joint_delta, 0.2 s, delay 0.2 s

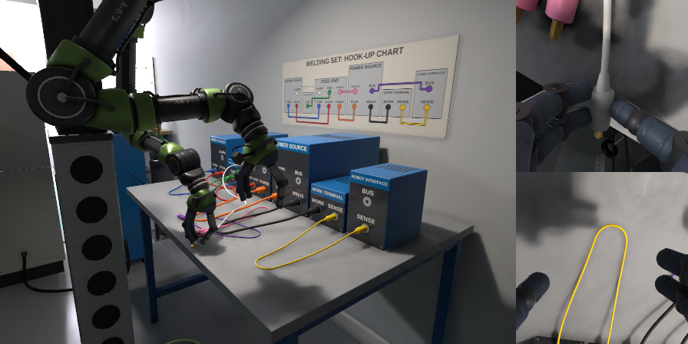R joints 4 -43 138 -36 -77 -107, 229 -291 1002, 6 2 -100, -30 95 0, 84, tips 0 -51 145, 12 50 147, -12 50 147. L joints -74 -20 96 -6 -38 -158, 153 -72 829, -13 -4 -99, 53 -85 -4, 11, tips 0 14 144, 12 -15 146, -12 -14 146. Torso joints 794. Base. Camera -178 -875 1230, 55 81 -22, 83 -56 0

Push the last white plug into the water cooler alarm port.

R501500500500500499499t500500500i500500500m500500500 L538428728446333591489t500476487i500521491m500519491 B500500500
